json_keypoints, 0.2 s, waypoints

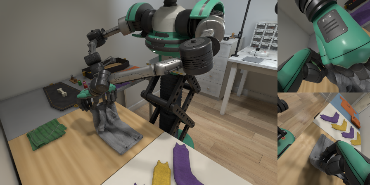R 405 -69 894, 0 -12 -99, 2 99 -12, 0, tips 15 41 123, 22 56 125, 5 55 125, -12 52 122, -28 54 110. L 508 -75 904, 3 -15 -99, -18 97 -15, 0, tips 16 -42 122, 21 -56 125, 5 -56 124, -12 -52 122, -28 -54 109. Base. Camera 771 537 1330, -59 -63 -50, -71 70 -5
{"right": {"points": [404.5, -54.1, 1013.5, 404.5, -78.8, 895.7, 404.9, -58.9, 893.2], "thumb": [15.4, 41.2, 122.8], "index": [21.6, 56.0, 124.8], "middle": [4.6, 55.5, 124.6], "ring": [-12.5, 51.6, 122.0], "little": [-27.8, 54.1, 109.6]}, "left": {"points": [504.3, -57.0, 1022.7, 506.4, -65.4, 902.6, 509.9, -84.8, 905.7], "thumb": [15.7, -41.7, 122.1], "index": [20.8, -56.5, 124.6], "middle": [4.5, -55.7, 124.5], "ring": [-12.3, -52.0, 121.7], "little": [-27.8, -54.0, 109.4]}, "base": [0.0, 0.0, 0.000]}

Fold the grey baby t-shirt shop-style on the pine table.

{"right": {"points": [405.2, -28.6, 1021.5, 405.1, -57.3, 904.6, 405.6, -37.5, 901.5], "thumb": [17.1, 53.6, 117.9], "index": [20.3, 49.0, 122.6], "middle": [4.7, 52.5, 123.4], "ring": [-12.5, 51.9, 122.0], "little": [-27.7, 54.0, 109.6]}, "left": {"points": [504.1, -31.1, 1030.3, 506.0, -43.6, 910.6, 509.5, -63.0, 914.3], "thumb": [16.9, -51.9, 118.2], "index": [20.3, -48.7, 121.6], "middle": [3.9, -53.5, 123.9], "ring": [-12.3, -51.9, 121.7], "little": [-27.7, -54.0, 109.4]}}
